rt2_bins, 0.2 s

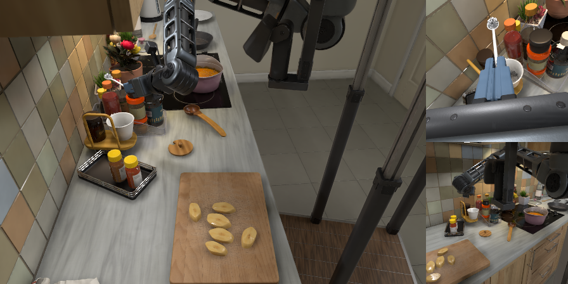R 837 210 1169, 81 -42 -42, -49 -87 -9, 4. Camera 460 970 1604, 14 -78 -62, -98 -17 0

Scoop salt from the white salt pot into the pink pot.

0 124 119 126 129 128 122 255
